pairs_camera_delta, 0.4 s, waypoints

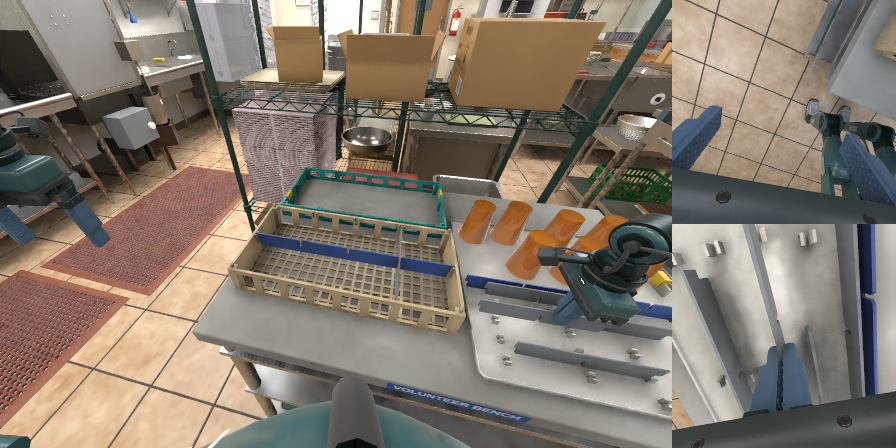R 436 178 495, 0 75 66, 21 -64 74, 2. L -414 18 386, 0 76 65, 100 3 -4, 110. Base. Head 3 40. Camera 519, 0 -76 -65

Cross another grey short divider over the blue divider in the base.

R: position x=-24 y=-56 z=-37 rotation rx=-0.4 ry=+1.6 rz=+1.3 grip=-2 | L: position x=+0 y=+0 z=+0 | base forward=+0 left=+0 turn_left=+0.0
